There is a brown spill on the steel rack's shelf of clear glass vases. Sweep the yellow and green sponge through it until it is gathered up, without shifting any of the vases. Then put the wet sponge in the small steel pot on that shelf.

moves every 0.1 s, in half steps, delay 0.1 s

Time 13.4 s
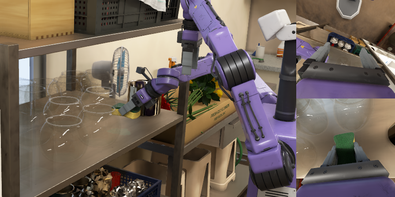C515 R488632693432567531542500591051e590589726 L539582637500600500473500404094e561564565

R534412577503526503500
R532424583503530503500
R528444590503534503500
R523464601503538503500
R520482606503542503500
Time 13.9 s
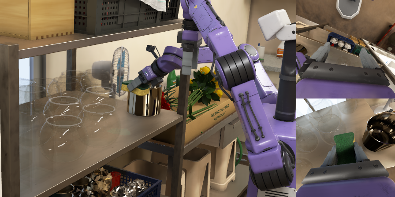C515 R495615712440564547562500579051e600584728 L539582637500600500473500404094e561564565

R517490610503546503500
R517494610505546503500
R518494606505544503500
R518496598506540502500
R515496578504532501500
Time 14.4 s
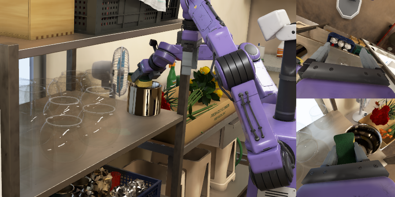C515 R499613737458562566585501553051e602583728 L539582637500600500473500404094e561564565

R511496553502522501500
R505498528502512501500
R503500511502506501500
hold
hold
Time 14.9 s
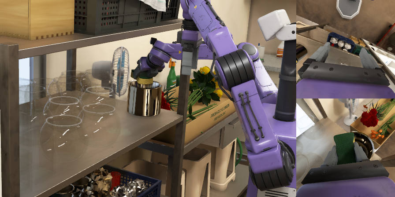C515 R500612747467560573591500541051e600583727 L539582637500600500473500404094e561564565

hold
Re503480482
Re506460462
R501498498e508446444
Re507446436
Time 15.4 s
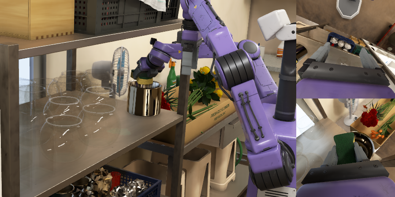C515 R500613747467560573591500541051e601580724 L539582637500600500473500404094e561564565

Re504448431
Re501452426
R500500500e498456421
Re493462416
R500498500e493474432
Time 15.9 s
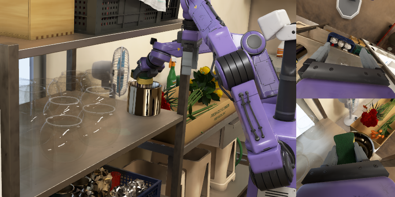C515 R500612747467560573591500541051e602568708 L539582637500600500473500404094e561564565

Re496486462
hold
hold
hold
hold
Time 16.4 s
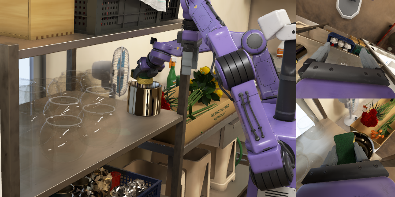C515 R500612747467560573591500541051e601564699 L539582637500600500473500404094e561564565

hold
R502500501500504500500
R504504507500508500500
R510510517500518500500
R514516526498526499500
